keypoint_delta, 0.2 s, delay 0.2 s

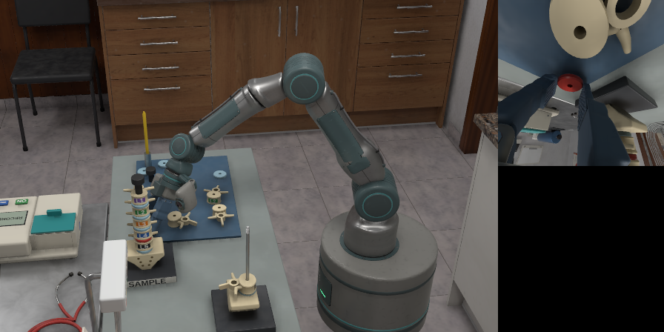R -267 1159 1530, -41 82 -39, 57 -11 -82, 40. Base. Camera 2044, 0 53 85, 100 0 0

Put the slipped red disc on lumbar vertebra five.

R545442474505498491498500505 B500500500
